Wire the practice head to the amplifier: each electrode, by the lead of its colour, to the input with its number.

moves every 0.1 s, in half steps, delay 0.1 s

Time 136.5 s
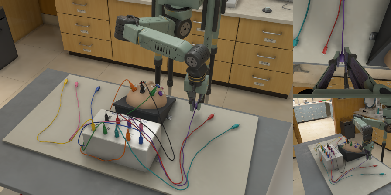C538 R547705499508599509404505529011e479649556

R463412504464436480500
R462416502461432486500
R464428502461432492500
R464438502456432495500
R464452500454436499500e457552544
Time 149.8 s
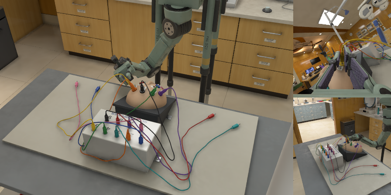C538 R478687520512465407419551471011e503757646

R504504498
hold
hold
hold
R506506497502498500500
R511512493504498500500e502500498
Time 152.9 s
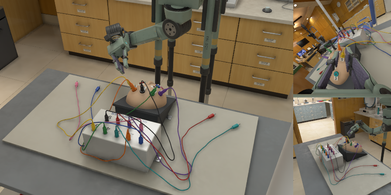C538 R474680532520520404418557495018e473723664

R480528516555494508500
R476534514555494510500
R471536511555494510500
R463536510555494512500
R451536507557496514500
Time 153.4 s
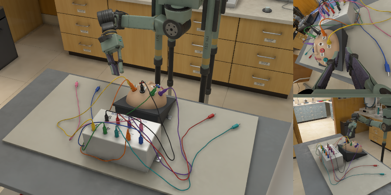C538 R468688536521566428413547518018e459690662

R441534504557498514500
R438532501555498514500
R435530503555498514500
R439530508557500514500
R444528512557498514500
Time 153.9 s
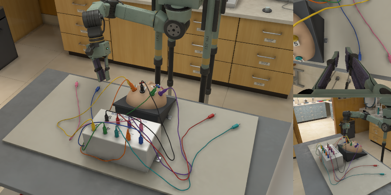C538 R452697537513595472409523533018e451663644

R454532517553498512500
R461540522547498509500
R474544519536498506500
R487542513520498504500
R495534508508498503500
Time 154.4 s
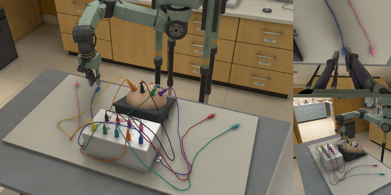C538 R442706542506599513407501536018e450653624

R498522504
R500512502500500500500
R500506500
hold
hold
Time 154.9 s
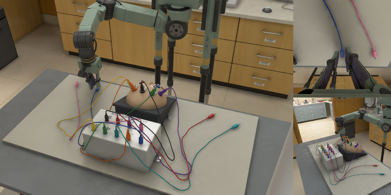C538 R441710542506599515407500536018e450654623

hold
R500508500500496500500
R500514498500492500500
R500520498
R500522498500496500500
R500518500
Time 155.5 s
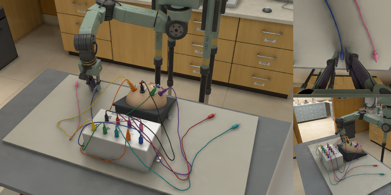C538 R441714542505599515405500533018e450656623

R500512500
hold
R500502500
R500504500500500500482
hold
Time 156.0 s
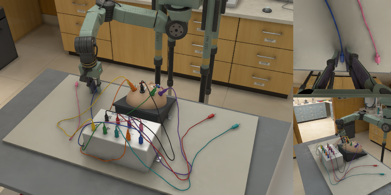C538 R441716542505599515405500532018e449657623

hold
R500502500
hold
hold
hold
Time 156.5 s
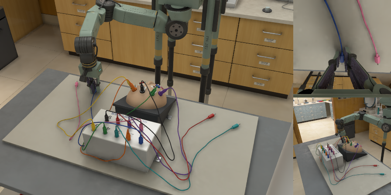C538 R441716542505599515405500532011e449657623

hold
R502492498
R508482499
R518468498
R532458497496496498500
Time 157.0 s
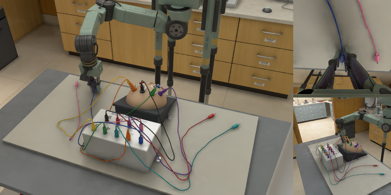C538 R442714542505599515405500532011e449656623

R553450496487484489500
R569448497478472480500
R577448496471458475500
R581450497465446472500
R581450497465438474500
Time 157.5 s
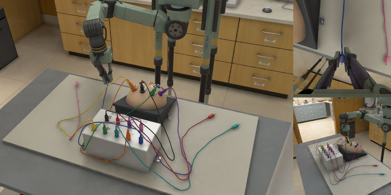C538 R459700541517599499402517506011e450656629

R581448495464436476500
R579442490462432478500
R576444488460434480500
R577448480458434481500
R578456470456434483500
